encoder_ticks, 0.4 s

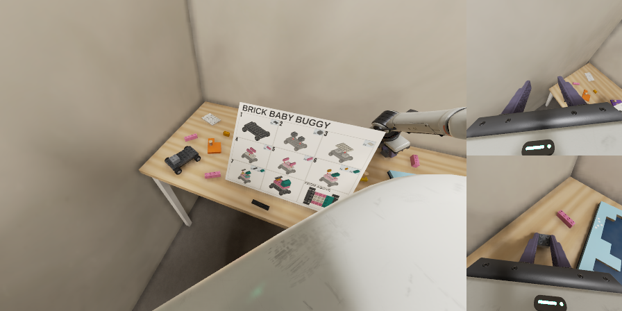R joints 87 84 -131 57 -117 52 105, 244 -875 25, -18 -66 -73, -96 26 0, 30. L joints -16 137 59 116 -79 74 81, 478 201 493, 74 4 -67, 21 -96 17, 72. Torso joints 375. Base. Head -27 49. Camera 140 -35 541, 59 -30 -75, -45 -89 0
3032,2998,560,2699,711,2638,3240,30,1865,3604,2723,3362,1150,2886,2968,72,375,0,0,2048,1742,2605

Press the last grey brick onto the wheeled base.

3136,3149,715,2869,563,2778,3105,0,1865,3603,2722,3364,1149,2885,2969,72,376,0,0,2048,1742,2605
